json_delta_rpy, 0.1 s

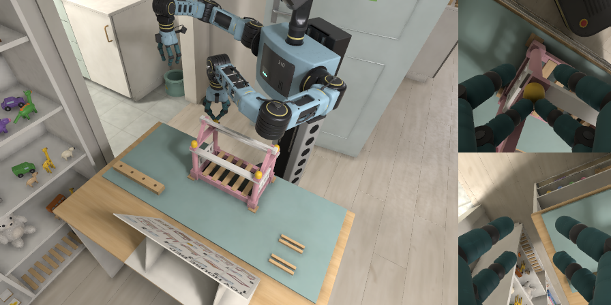R 420 -354 320, 0 0 -100, -15 99 0, 35, tips 19 -25 131, 19 26 131, -19 25 131, -19 -25 131. L 364 -28 233, 2 -1 -100, -87 50 -2, 31, tips 19 24 131, 19 -24 131, -19 -9 131, -19 8 131. Base. Camera 783 736 961, -37 -56 -74, -87 50 5

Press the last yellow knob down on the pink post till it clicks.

{"right": {"position": {"x": 0.4, "y": -0.1, "z": -0.2}}, "left": {"position": {"x": 0.1, "y": -0.2, "z": 0.8}, "ring": {"ring_x": 0.0, "ring_y": 1.9, "ring_z": -0.6}}}
